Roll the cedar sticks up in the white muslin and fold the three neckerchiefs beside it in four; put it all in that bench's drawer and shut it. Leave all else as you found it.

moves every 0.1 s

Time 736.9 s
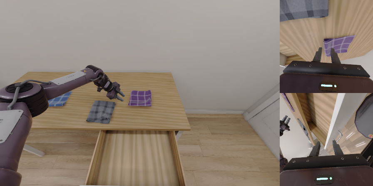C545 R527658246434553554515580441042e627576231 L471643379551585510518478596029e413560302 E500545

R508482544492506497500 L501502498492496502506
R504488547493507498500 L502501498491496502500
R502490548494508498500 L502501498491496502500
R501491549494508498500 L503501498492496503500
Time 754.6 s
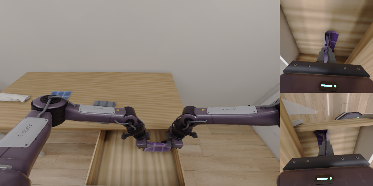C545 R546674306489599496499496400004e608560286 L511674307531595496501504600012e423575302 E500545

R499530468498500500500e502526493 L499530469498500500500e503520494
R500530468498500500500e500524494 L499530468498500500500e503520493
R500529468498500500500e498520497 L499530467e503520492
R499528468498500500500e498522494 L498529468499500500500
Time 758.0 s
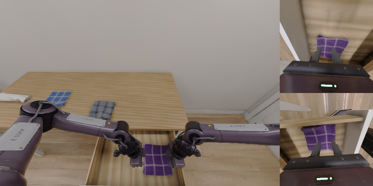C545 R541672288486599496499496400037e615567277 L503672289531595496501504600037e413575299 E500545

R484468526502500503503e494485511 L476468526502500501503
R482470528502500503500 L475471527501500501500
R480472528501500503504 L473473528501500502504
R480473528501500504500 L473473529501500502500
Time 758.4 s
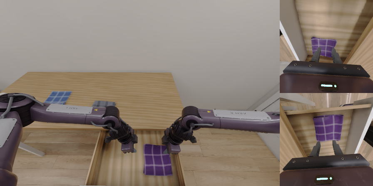C545 R533658300481598499499498400041e612562282 L492659302529596498501502600037e403564296 E500545

R481474528501500504500 L473473528501500502505
R483475527501500503500 L475474526
R484477523501500503500 L478478523501500501500
R489483516501500503500 L484484517501500501500
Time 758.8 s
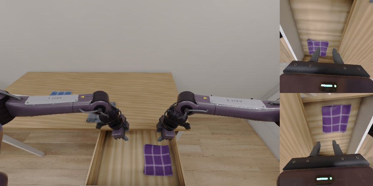C545 R526647312476597500499500400041e608558286 L481648314527596499501500600042e396557292 E500545

R493490510 L490490509
R497495504 L496495503
hold
hold
hold
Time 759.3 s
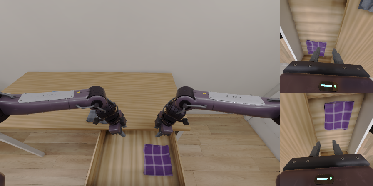C545 R524645315474597500499500400041e607557287 L479645316526596500501500600042e395555291 E500545

hold
R500500500
R500501502
R499501502
hold
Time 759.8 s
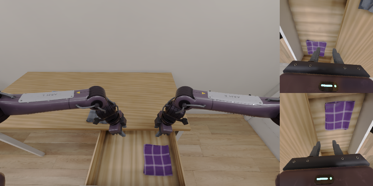C545 R524645316474597500499500400041e607557287 L479645316526596500501500600042e395555291 E500545

hold
hold
B500502499
B499507496
B499515491
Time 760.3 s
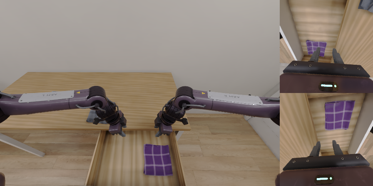C545 R524645316474597500499500400041e606557287 L478645316526597500501500600042e394555291 E500545

B498524487
B497532483
B497539479
B497545476
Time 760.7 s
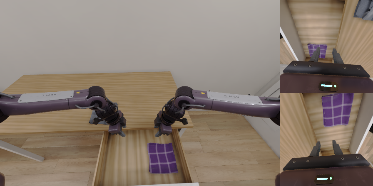C545 R523645316474597500499500400041e606557288 L478645316526596500501500600042e394555291 E500545

B497550473
B497555469
B497559467
B496562466
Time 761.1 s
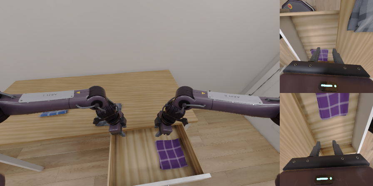C545 R524645316474597500499500400041e606557288 L478645316526597500501500600042e394555291 E500545

B496563466
B496564465
B496564465
B496563465
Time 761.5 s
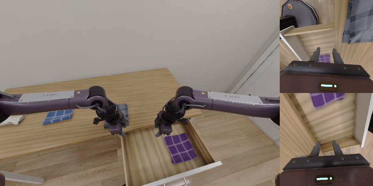C545 R524645316474597500499500400041e604557286 L479645317526596500501500600042e392555292 E500545

B497561466
B497557468
B497553471
B497548474
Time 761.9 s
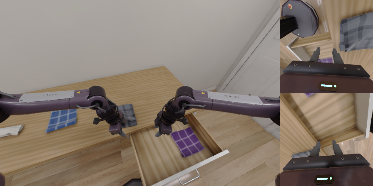C545 R524645316474597500499500400041e605557286 L479645317527596500501500600042e394555292 E500545

B497542477
B497535481
B498527485
B498520489
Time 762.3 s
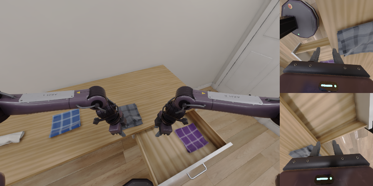C545 R524645316475597500499500400041e607557287 L479645317527596500501500600042e395555291 E500545

B499512493
hold
hold
L501499500
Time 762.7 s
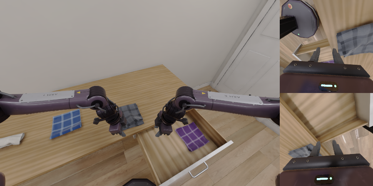C545 R524645316474597500499500400041e607557287 L479645316526596500501500600042e395555291 E500545

R497499500500502500500 L498499503500502500500
R491499501501505500503 L494500507501505500500
R484500502501509500500 L490500515501509501500
R478500504501513500500 L487500523501513501503
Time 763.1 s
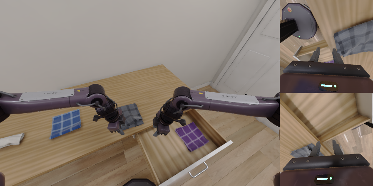C545 R520645317474597503491501400041e605558290 L477645321526597498509499600042e395554291 E500545

R475501506501516500500 L485500527501516501500
R473501506501517500500 L483501529502517501500
R472500506501518501500 L483501530502517501500
R473500506501518501500 L483500529502517502500
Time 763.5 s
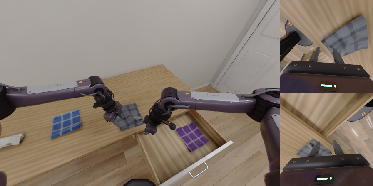C545 R508646320476596511466502406044e595561296 L470646334523597494534498594045e399552294 E500545

R474501506501517500500e472504515 L484500528502518502500e518491514
R473501506502517500500e470504514 L486501528502518501500
R473502508502517500503e466504513 L488502527503517501500
R473503509501517500500 L489503525503517502500
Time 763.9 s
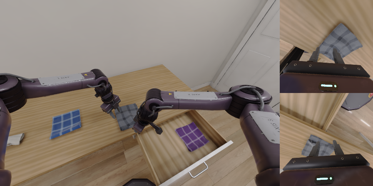C545 R496647323480596518442503418044e582563302 L463647347519598491558496581045e407549298 E500545

R472504510501517500500 L491503523503517502500
R472505510501518499500 L494505521504517502500
R473505510501518499500 L495506520504517502500
R473505510501517499500 L495506519504517502500
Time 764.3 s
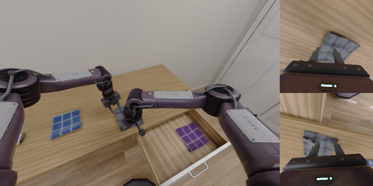C545 R484649329487596524422505437047e565566306 L460649357514599491578494563045e416549303 E500545

R475506511501516499500 L496505518504516501500
R478505509501514499500 L497504516504514501500
R484503506502510500500 L498503511503510501500
R490501503501506500500 L500501506502506501500
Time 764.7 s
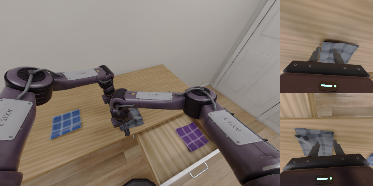C545 R475652333493596527412507454047e550569305 L458652364512599493589493546045e424549305 E500545

R497500501500503500500
R500499499 L501499499
L500499499500500500500
hold
